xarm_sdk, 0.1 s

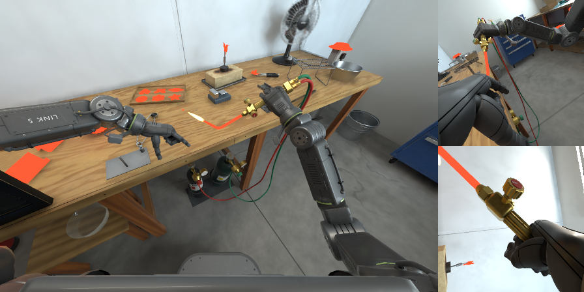R 608 -161 968, 97 7 -23, 12 70 71, 0, tips 20 54 91, 17 37 54, 4 34 54, -8 31 49, -18 30 46. L 435 148 870, -20 -28 -94, -39 90 -19, 61, tips 13 11 103, 13 -89 104, 5 -37 62, -8 -34 55, -18 -33 51. Base. Head 0 49. Camera 132 0 1239, 66 0 -75, 0 -100 0
right.set_servo_cartesian([608.3, -160.8, 968.2, 108.0, 41.8, 106.4])
right.set_gripper_position(0)
right.move_thumb(19.8, 54.3, 91.0)
right.move_index(17.1, 36.7, 54.0)
right.move_middle(4.2, 34.1, 54.0)
right.move_ring(-8.5, 31.1, 49.4)
right.move_little(-17.6, 29.7, 46.5)
left.set_servo_cartesian([434.8, 147.5, 870.4, -168.8, -16.9, -159.8])
left.set_gripper_position(645)
left.move_thumb(12.7, 10.8, 102.9)
left.move_index(13.0, -89.2, 103.7)
left.move_middle(5.4, -36.8, 62.3)
left.move_ring(-8.2, -33.9, 55.5)
left.move_little(-17.9, -33.0, 51.0)
base.move(0.0, 0.0, 0.0)
head.move(0.1, 48.6)

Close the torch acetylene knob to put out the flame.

right.set_servo_cartesian([607.9, -160.8, 969.0, 108.5, 41.8, 106.7])
right.move_thumb(20.5, 64.3, 83.4)
right.move_index(17.2, 37.8, 51.6)
right.move_middle(3.9, 34.8, 53.5)
right.move_ring(-9.1, 34.8, 47.6)
right.move_little(-17.2, 31.5, 43.6)
left.set_servo_cartesian([436.6, 143.8, 871.6, -166.4, -13.0, -164.5])
left.move_thumb(12.5, 10.9, 102.8)
left.move_index(12.7, -89.2, 103.3)
left.move_middle(5.4, -36.8, 62.2)
left.move_ring(-7.9, -33.8, 55.9)
left.move_little(-17.8, -33.0, 50.6)
